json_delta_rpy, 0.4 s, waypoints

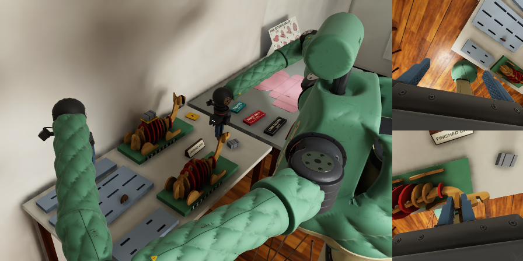R 484 -441 202, -1 0 -100, -34 -94 0, 16. L 718 306 513, 0 0 -100, 0 -100 0, 110. Base. Camera 156 990 1296, 24 -77 -59, -94 -32 4

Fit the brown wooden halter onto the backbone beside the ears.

{"right": {"position": {"x": 6.2, "y": 8.9, "z": 52.9}, "rotation": {"roll": 0.0, "pitch": -0.1, "yaw": -0.5}}, "left": {"position": {"x": -0.8, "y": 0.1, "z": 0.5}, "rotation": {"roll": -0.1, "pitch": 0.0, "yaw": 0.0}}}
